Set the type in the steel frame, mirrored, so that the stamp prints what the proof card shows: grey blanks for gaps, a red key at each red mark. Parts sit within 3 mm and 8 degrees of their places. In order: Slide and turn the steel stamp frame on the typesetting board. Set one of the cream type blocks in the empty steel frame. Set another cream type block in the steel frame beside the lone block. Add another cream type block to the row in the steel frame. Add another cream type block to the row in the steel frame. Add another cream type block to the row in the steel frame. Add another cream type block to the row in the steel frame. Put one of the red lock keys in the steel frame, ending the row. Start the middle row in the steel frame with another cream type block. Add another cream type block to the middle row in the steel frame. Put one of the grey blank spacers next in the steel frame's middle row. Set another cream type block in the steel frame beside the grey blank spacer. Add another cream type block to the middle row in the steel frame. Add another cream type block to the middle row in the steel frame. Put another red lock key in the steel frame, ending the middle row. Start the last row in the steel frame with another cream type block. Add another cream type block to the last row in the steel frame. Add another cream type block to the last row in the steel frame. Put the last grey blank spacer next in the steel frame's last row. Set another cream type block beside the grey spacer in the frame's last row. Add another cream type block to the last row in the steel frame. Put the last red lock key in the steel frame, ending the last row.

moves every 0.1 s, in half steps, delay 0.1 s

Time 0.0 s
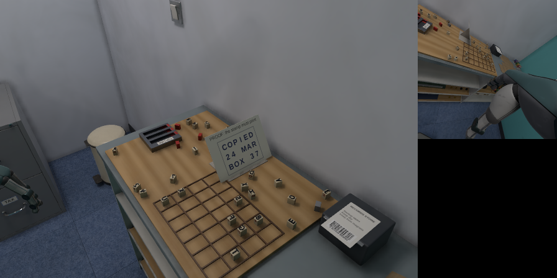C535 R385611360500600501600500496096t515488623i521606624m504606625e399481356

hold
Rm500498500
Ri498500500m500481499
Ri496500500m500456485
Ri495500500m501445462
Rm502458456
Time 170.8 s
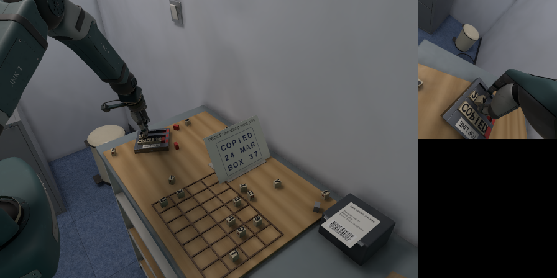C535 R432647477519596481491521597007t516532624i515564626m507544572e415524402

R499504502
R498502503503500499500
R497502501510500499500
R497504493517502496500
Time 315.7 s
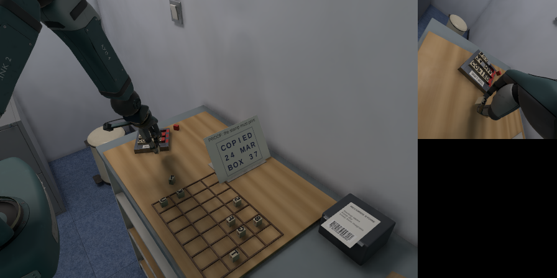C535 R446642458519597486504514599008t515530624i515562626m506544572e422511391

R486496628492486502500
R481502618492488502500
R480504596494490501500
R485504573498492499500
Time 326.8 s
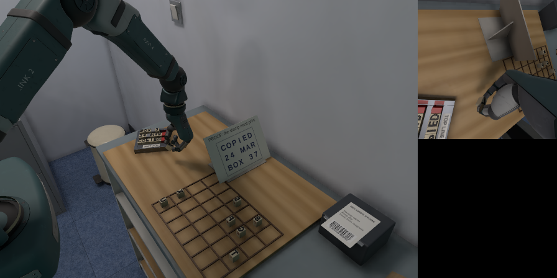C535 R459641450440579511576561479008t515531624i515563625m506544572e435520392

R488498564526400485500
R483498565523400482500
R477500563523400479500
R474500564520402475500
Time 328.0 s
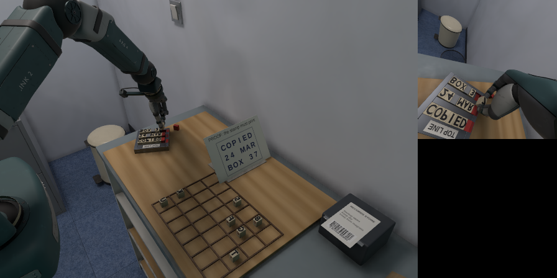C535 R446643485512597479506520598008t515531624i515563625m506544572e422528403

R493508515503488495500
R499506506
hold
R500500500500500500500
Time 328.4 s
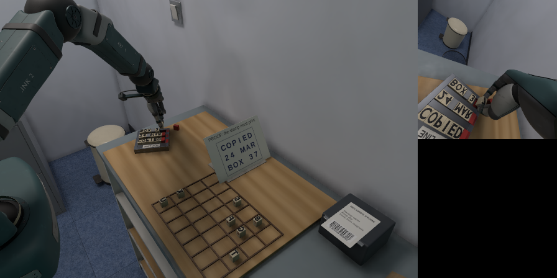C535 R446644486514597481503519598008t515531624i515563625m506544572e421529404

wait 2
R500506500
R499512497497500501500
R497516498494500501500
R496514500494500501500
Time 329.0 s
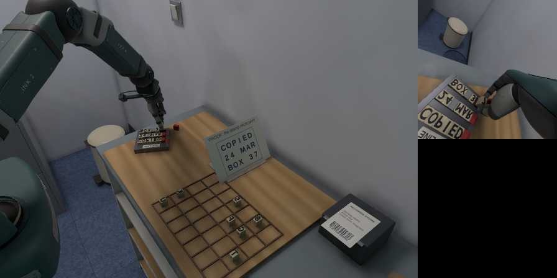C535 R445646486514597479503521598008t515531624i515563625m506544572e422531404

R494510501
R496506500
R496504502500500500500
hold
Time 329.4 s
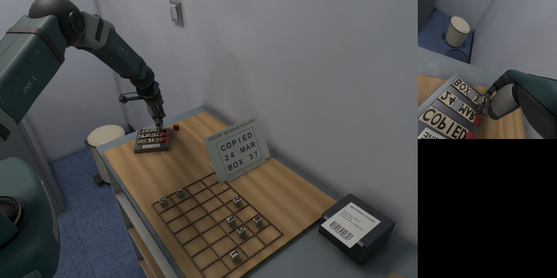C535 R445647486513597478503522598008t515531624i515563625m506544572e421532405

R498502499508500498500
R499504494518500495500
R496504491524498492500
R495504490524498492500
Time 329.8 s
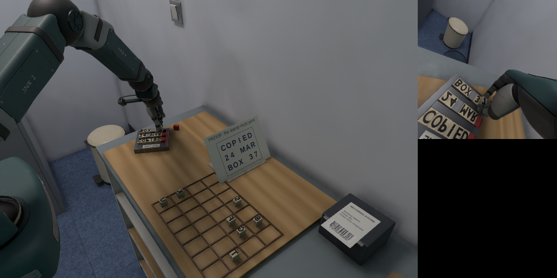C535 R444648486515598486503514599008t515531624i515563625m506544572e421530404

R495502492515498495500
R499500497507500497500
hold
hold
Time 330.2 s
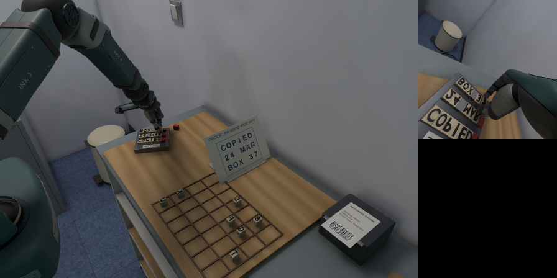C535 R444648485519598495503504600008t515531624i515563625m506544572e421528403

hold
hold
Rt500502500i500498500
Rt500501500i500499500
Rt500499500i500501500
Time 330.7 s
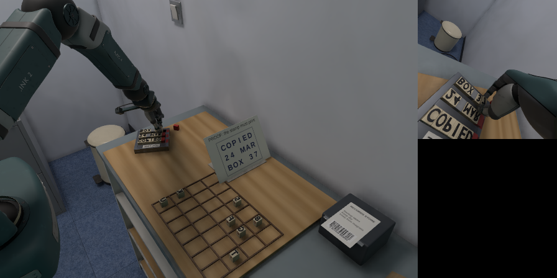C535 R444648485519598495503504600008t515531624i515564626m506544572e421528403

Rt500496500i500503500
hold
hold
hold
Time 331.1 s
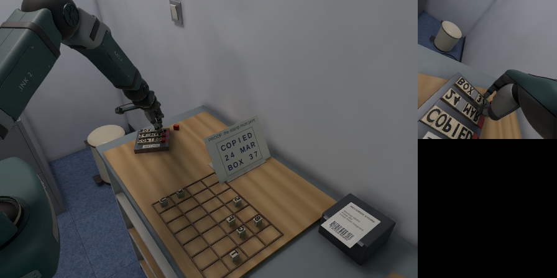C535 R444648485519598495503504600010t515530624i515566626m506544572e421528403

Rt500496501
hold
Rt500495501
Rt500494500
hold
Rt500493501
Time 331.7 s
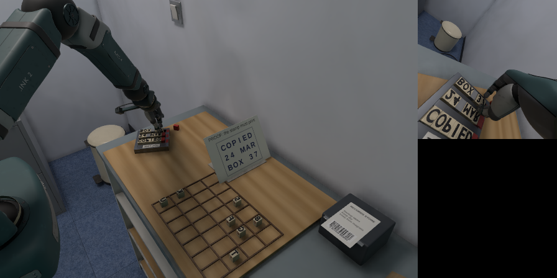C535 R444648485519598495503504600011t515529623i515566626m506544572e421528403

hold
hold
Rt500493501
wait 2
R506488499501506503500t500492501
R512474503502514508500
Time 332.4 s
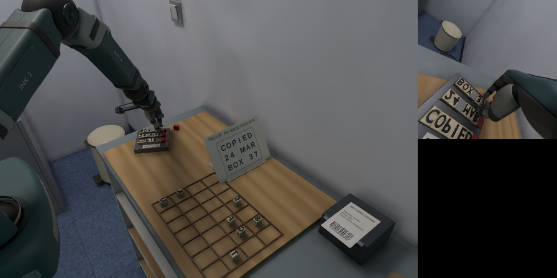C535 R444648485519598495503504600012t515528624i515566626m506544572e421528403

R530476512503532518500
R548486521505546527500t500501500m500500501
R553498524506548528500t500504500m500500502
R545502519505542522500i500501500
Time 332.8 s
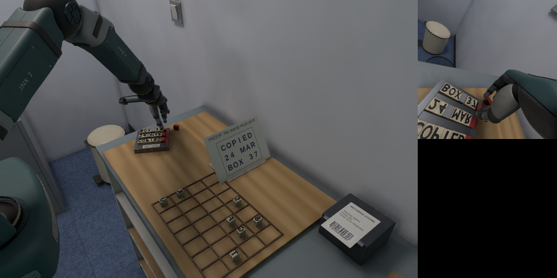C535 R450644488503600495527504596018t515522624i515566626m506544572e425529403

R531506510503528514500t500503500
R520510506502514508500
R510508504
R505504503
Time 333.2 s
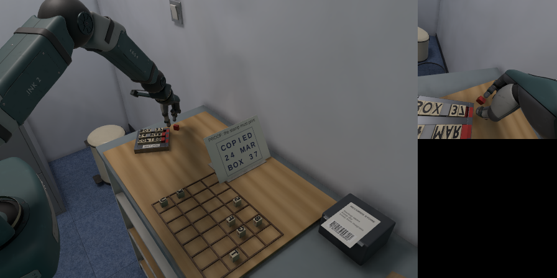C535 R456646491493600497543506590015t515526624i515567626m506544574e427533404

hold
R501500498500500500500
R501500498
hold
hold
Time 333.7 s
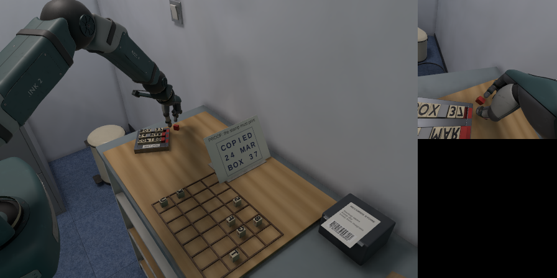C535 R456646491493600497543506590015t515526624i515567626m506544574e427533404

R505506510
R511512521
R512520519
R506526509
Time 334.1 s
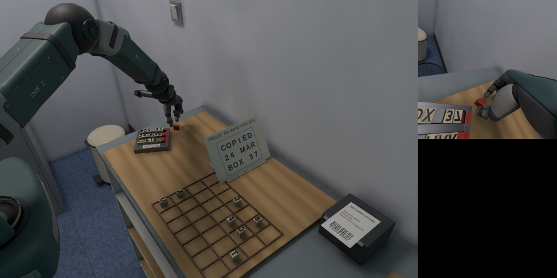C535 R458649494493600497543506590015t515526624i515567626m506544574e428537405

R502526504
R500522500
R500512500
hold
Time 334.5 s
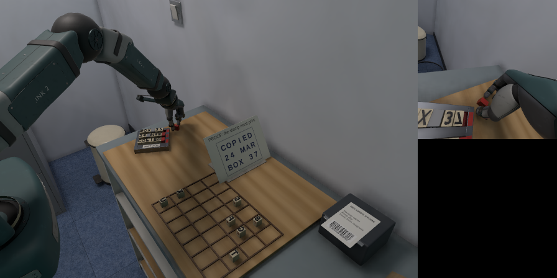C535 R458653494493600497543506590015t515526624i515567626m506544574e428541406

R500500500
hold
Rt500505500i500494500
hold
Rt500505500i500493500
Rt500505500i501493500
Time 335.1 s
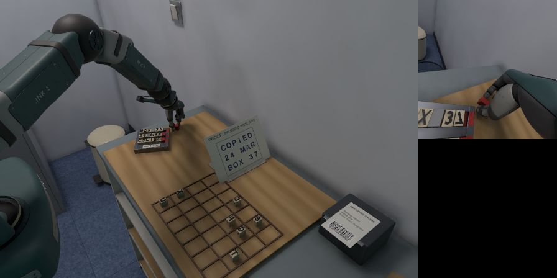C535 R458653494493600497543506590008t515530625i515562626m506544574e428541406

Rt500505500i501493500
Rt500505500i501493500
Rt500501500i500497499
Rt500502499i500496498m500499499
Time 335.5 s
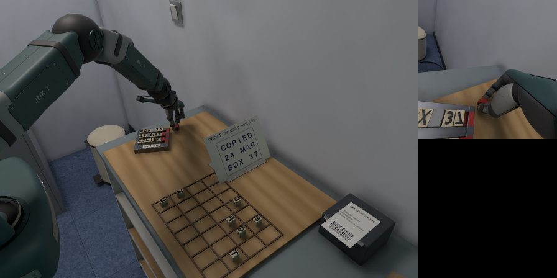C535 R458653494493600497543506590002t515533625i516557627m506544574e428541406

hold
Ri500498499m500500498
hold
hold
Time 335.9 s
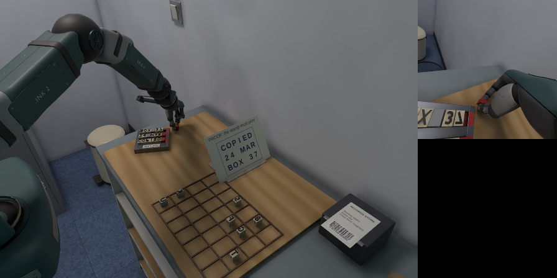C535 R458653494493600497543506590003t515533625i516557626m506544572e428541406

R503484499
R508470498500502500500
R528474494500506500500
R542494489500508500500
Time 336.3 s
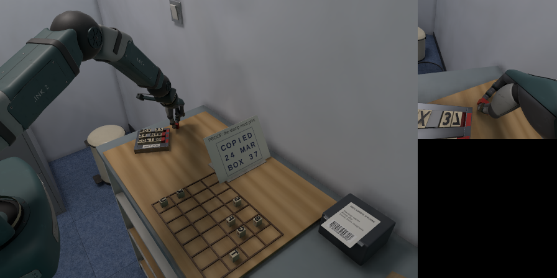C535 R460649494493600497545506589003t515533624i516557626m506544572e429539405

R536512492
R517522496
R504520498500502500500
R501514498502504501500
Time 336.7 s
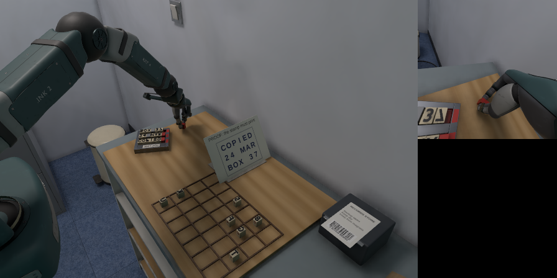C535 R465653493492600497547506588003t515533624i516557626m506544572e432541405

R503506499506514506500
R501504498510524514500
R501502498517540522500
R502502497522550528500
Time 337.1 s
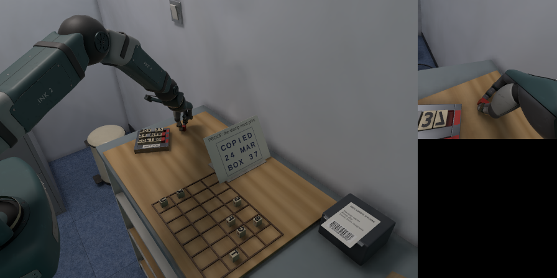C535 R465654493486599504557505582003t515533624i516557626m506544572e432541405

R501502494530556531500
R500504493537556531500
R498506492545554530500
R501508491549548528500
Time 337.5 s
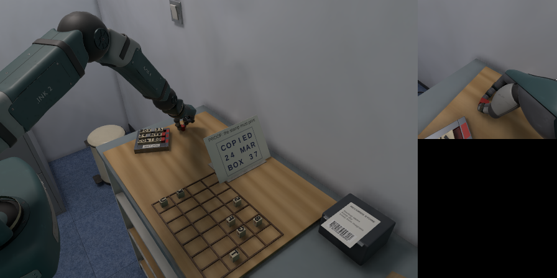C535 R464654493472589535584505555003t515533624i516557626m506544572e433540404

R501508491548538525500
R500508493544530520500
R498506496535520515500
R499504497525512509500
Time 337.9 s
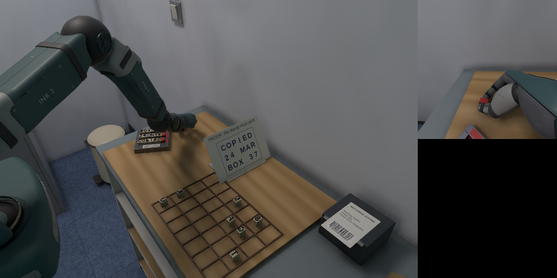C535 R464654493472567569594505533003t515533624i516557626m506544572e434544405

R501502498514506504500
R501502498
hold
hold
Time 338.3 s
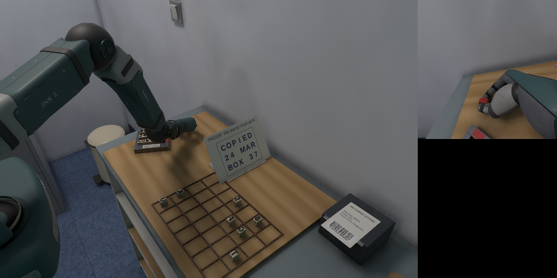C535 R464654493473560575595505530003t515533624i516557626m506544572e434546405

Rt500501500i500499500
Rt499500500i500499500
Rt500498500i500502500
Rt500496500i499504500
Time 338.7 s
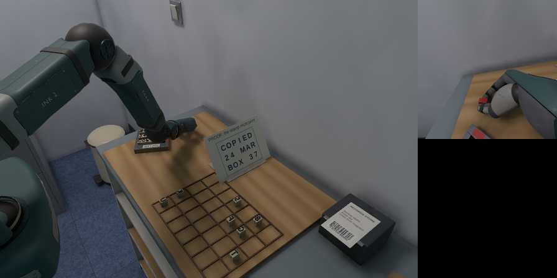C535 R464654493473560575595505530003t515532625i516557626m506544572e434546405

Rt500495500i499508500m500500501
Rt500497500i499506500
Rt501500500m500500502
Rt500501500
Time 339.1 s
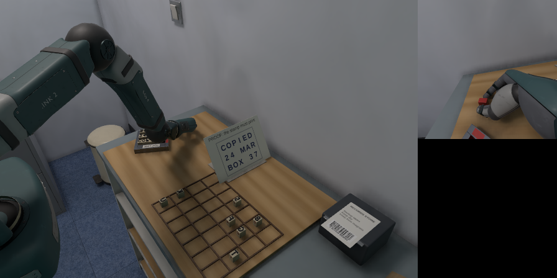C535 R464654493473560575595505530011t515528625i515564626m506544573e434546405

hold
Rt500501500
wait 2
R500484500498498496500t500495500i500504500
R499470502494494491500
R498468503482480472500
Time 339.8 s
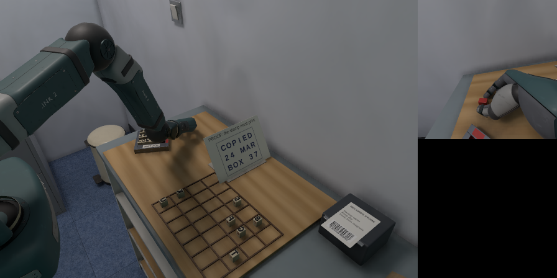C535 R464652493473562574595504531013t515527625i515566626m506544574e433543405

R497478508470464450500
R496484510460450435500
R494486510456440427500
R491486511454434426500
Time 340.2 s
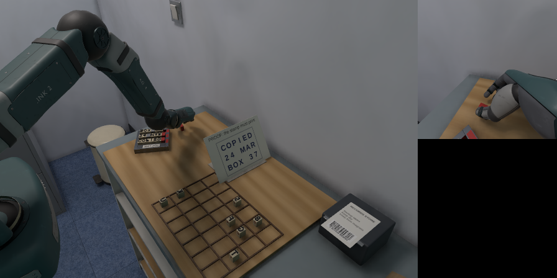C535 R464649493486587547575479563017t515524625i515568626m506544574e432537403

R489490507454432426500
R489490507456430427500
R487494506457428429500
R488496504463430432500
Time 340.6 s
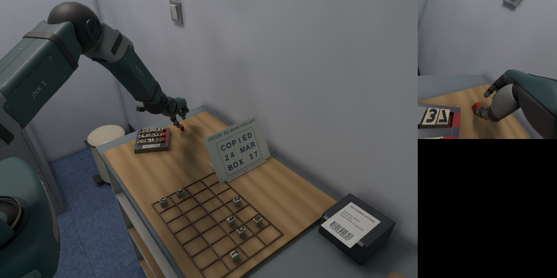C535 R463647494515597520529477593017t515524625i515568626m506544574e429535404

R487498501464432437500
R491498499470442446500
R493500496477452457500
R493502496483466471500
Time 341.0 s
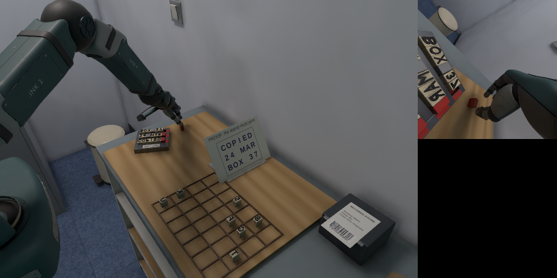C535 R462647493550586513475500597017t515524625i515568626m506544574e426534404

R495502497488476481500
R498500499495488490500
R501500498498496496500
hold
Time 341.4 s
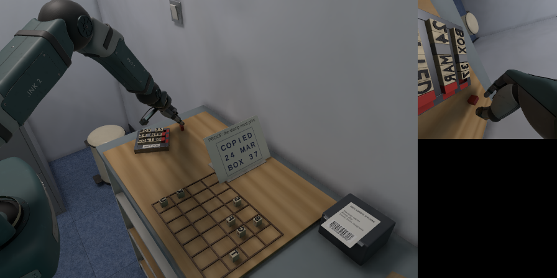C535 R462647493557581514465509593017t515524625i515568626m506544574e425534405

R501500498500500500500
hold
hold
R500510500501498498500
R498522499502496497500
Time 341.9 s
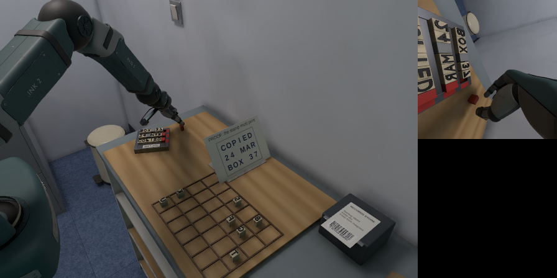C535 R462647493557581514464509593017t515524625i515568626m506544574e426534405

R497528501502496497500
R500526500
R500514500
R500506500500500500500
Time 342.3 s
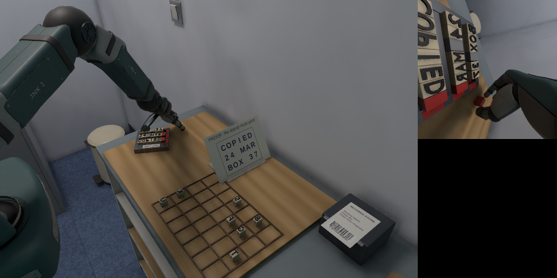C535 R462652493558580516463509592017t515524625i515568626m506544574e426538406

hold
hold
Rt500507500i500493500
hold
Rt500507500i500493500
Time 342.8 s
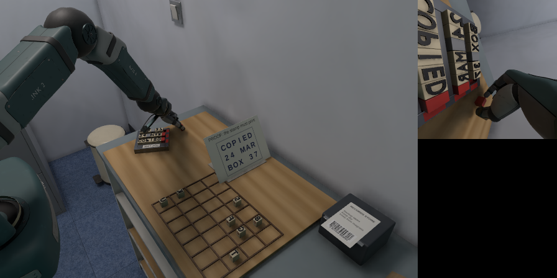C535 R462652493558580516463509592010t515529625i515563626m506544574e426538406

Rt500506500i501492500
Rt501502499i501495499
Rm500499499
R501500498m500499498
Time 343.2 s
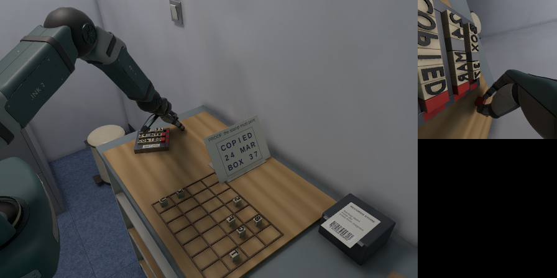C535 R462652493558580516463509592009t515529625i516561626m506544574e426538406

Rt500503499i500498499
hold
hold
R502498501496508510500
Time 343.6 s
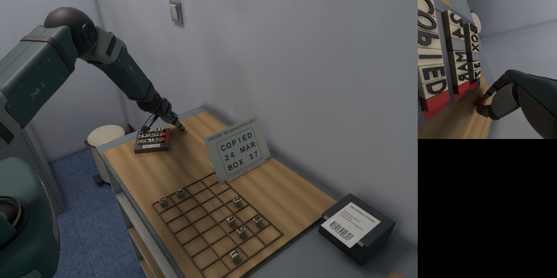C535 R462652493558580516463509592008t515529625i515561626m507543572e426538406

R501498503493520522500
R500498504491536537500
R500498504490548546500
R500496504491552544500
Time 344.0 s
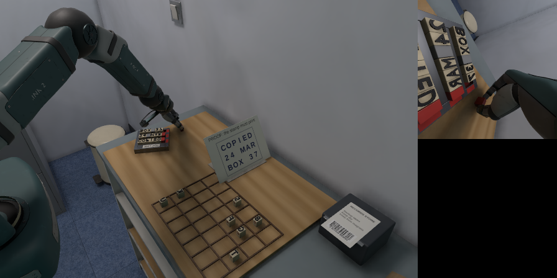C535 R461652493544590502479508597008t515529625i515561626m507543572e427539406

R501498503496548537500
R499498502499538528500
R499498502500526519500
R500488500501514510500
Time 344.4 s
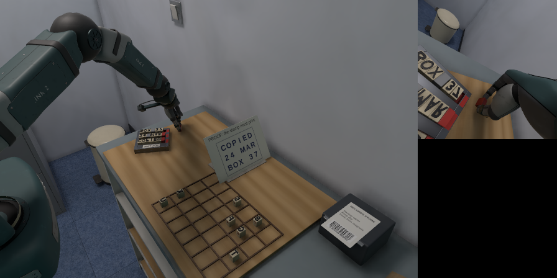C535 R460652493519598490508509599008t515529625i515561626m507543572e428541406

R497474498500504504500
R479460489494492499500
R460456477487480494500
R450466471487476494500
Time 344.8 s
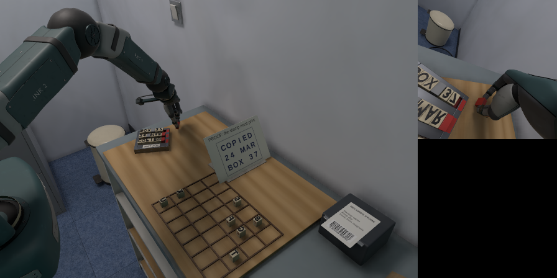C535 R458647492517598487508512599008t515529625i515561626m507543572e426534405

R450482471489480495500
R464494478492486497500
R481500488494492499500
R495502497
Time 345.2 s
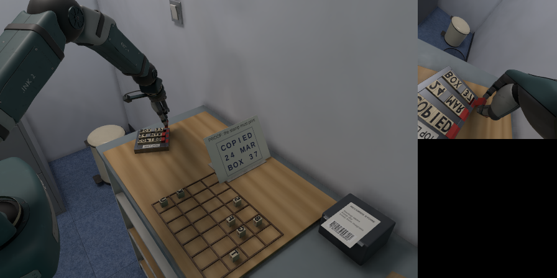C535 R449643486522596483495519598008t515529625i515561626m507543572e422529403

R499504502
hold
hold
hold
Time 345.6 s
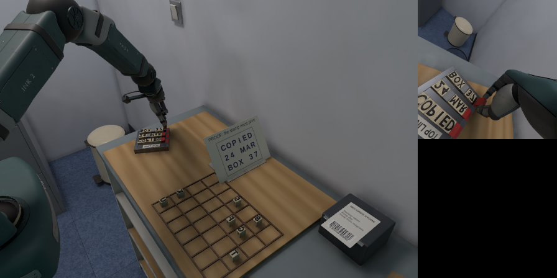C535 R449643486522596482494519598008t515529625i515561626m507543572e422529404

R502506501497500501500
R501512503496500502500
R497514501
R493510500499500502500
R493506500497500501500
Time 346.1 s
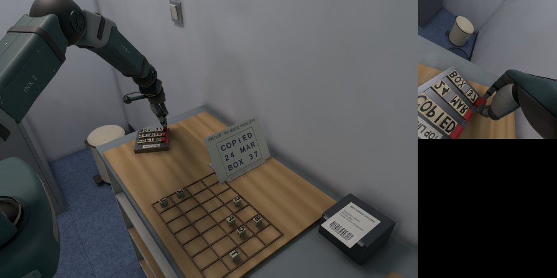C535 R448646487521596480494521598008t515529625i515561626m507543572e422532405

R494504501496500502500
R497506501
R498506499
R499504502
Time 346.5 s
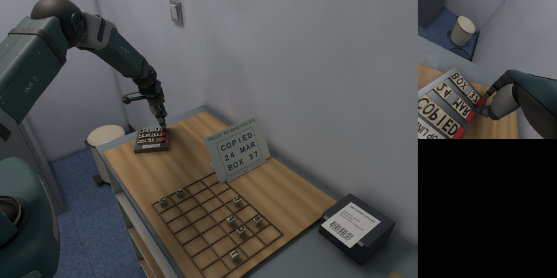C535 R448647487520596478494523597008t515529625i515561626m507543572e422533405

hold
R498502499508500498500
R499504494519502496500
R496506491525504494500
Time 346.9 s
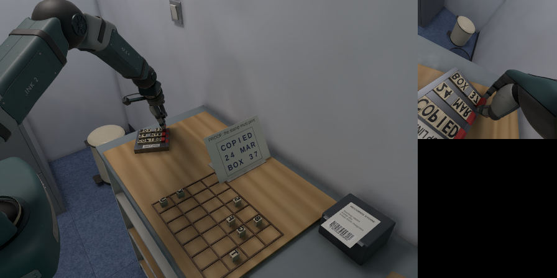C535 R447648487521596482495519598008t515529625i515561626m507543572e422532405

R497504489525504494500
hold
R499502497506500499500
hold
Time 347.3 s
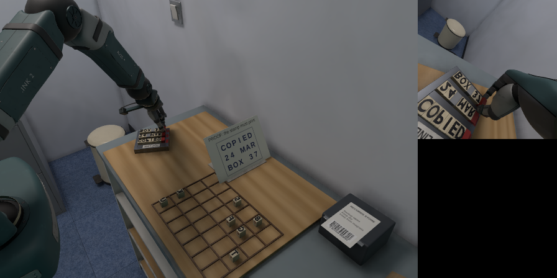C535 R447648486524597495497506600008t515529624i515561626m507543572e422529404

hold
hold
hold
Rt500501500i500499500
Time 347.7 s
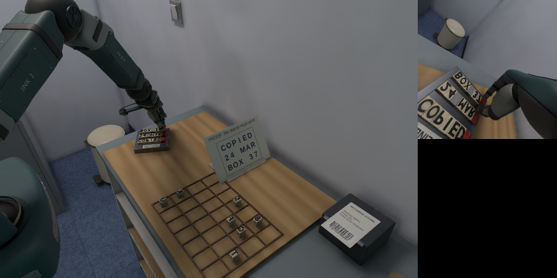C535 R447649486524597495497506600008t515529624i515561626m507543572e422529404

Rt500499500i500501500
Rt500496500i500503500
Rt500494500i500505500
hold
